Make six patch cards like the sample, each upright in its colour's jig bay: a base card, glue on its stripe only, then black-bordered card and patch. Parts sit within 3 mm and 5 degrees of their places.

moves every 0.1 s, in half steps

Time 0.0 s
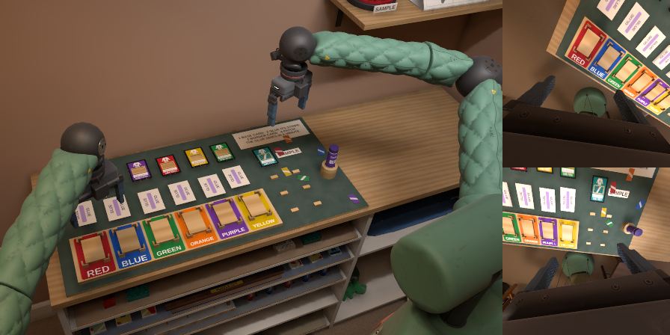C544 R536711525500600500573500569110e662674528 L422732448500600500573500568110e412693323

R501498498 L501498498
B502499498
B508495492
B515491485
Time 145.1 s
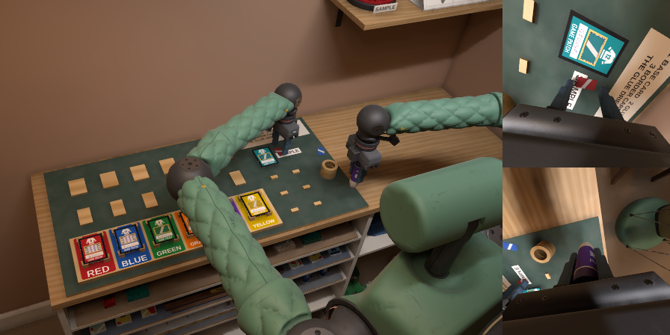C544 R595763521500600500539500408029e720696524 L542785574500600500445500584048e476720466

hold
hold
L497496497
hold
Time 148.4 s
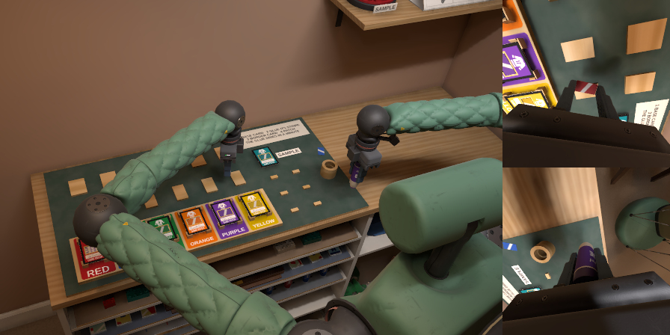C544 R595763521500600500539500408029e720697524 L498776535500600501500499600038e429715425

L418498426500530500500
L416498426500530500500
L417498428498530499500
L417498428498532499500e462496421
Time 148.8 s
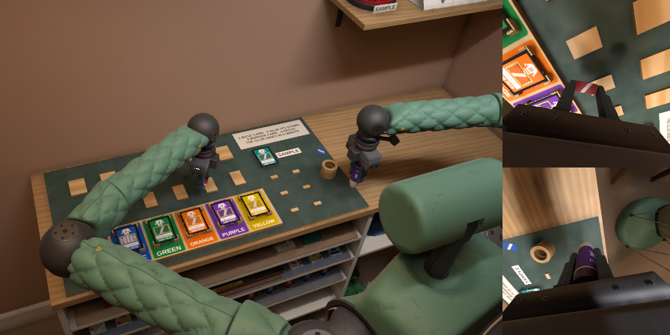C544 R595763521500600500539500408029e721697524 L477776518500600501526499597038e418715405

L419498429500530500500
L420496427499530502500
L420498427499530502500
L416498426500530500500
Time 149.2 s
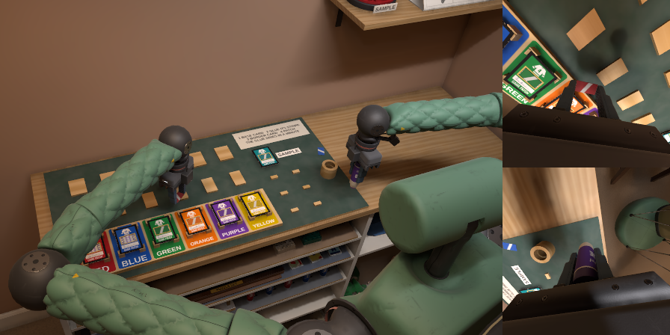C544 R595763521500600500539500408029e721697524 L460776502500600501548500588038e410713386

L418498426500530500500
L419498429500530500500e482496419
L418498426500530500500
L418498426497530501500
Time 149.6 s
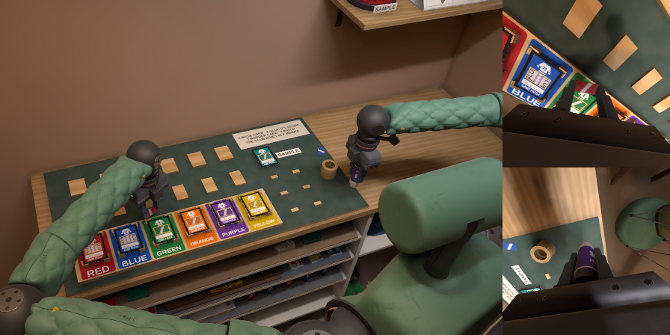C544 R595763521500600500539500408029e721697524 L442777487500600501566499575038e405713365

L416498426497530501500
L419498429500530500500
L419498429500530500500
L418498426500530500500e500494428
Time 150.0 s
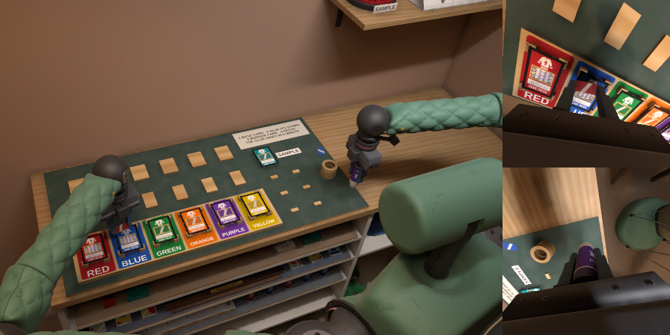C544 R595763521500600500539500408029e721697524 L424777471500600500582500557038e404713346

L421500430500530500500
L437512443500526500500
L459522463499520502500
L481520483
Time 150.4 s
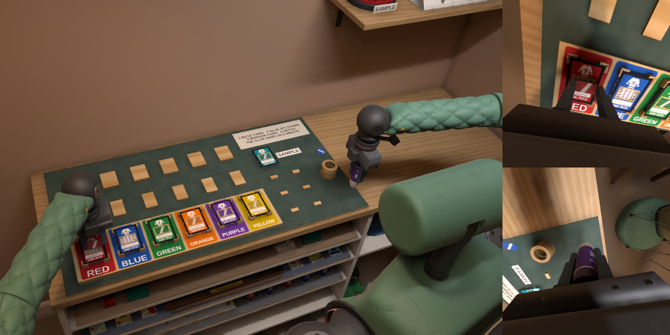C544 R595762520500600500539500408029e721697524 L411779460501600500591499542038e405713333

L496510494
L501502498500500500500
hold
hold
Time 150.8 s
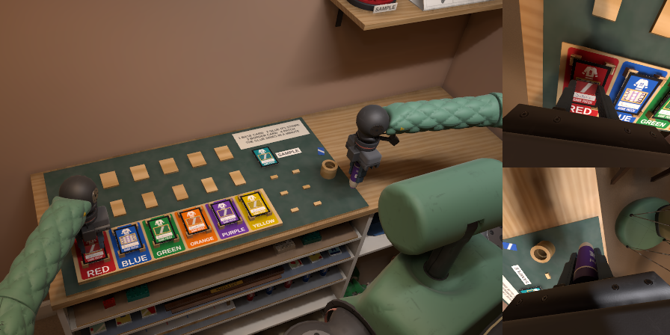C544 R595763521500600500539500408029e721697524 L409781459500600500592500540038e405714332

hold
hold
L502496501
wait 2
L503498499
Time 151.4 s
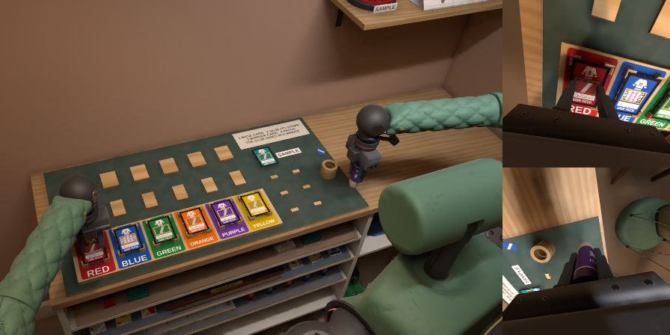C544 R595763521500600500539500408029e721697524 L409781459500600500592500540038e405714333

hold
hold
L501498498500502500500
L501500498
